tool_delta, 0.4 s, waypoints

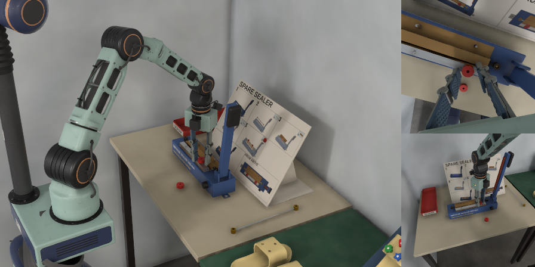R 3 1086 1741, 0 100 0, 87 0 -49, 36. Camera 1979, 0 50 87, 100 0 0

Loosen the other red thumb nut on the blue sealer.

R500500500500500510500
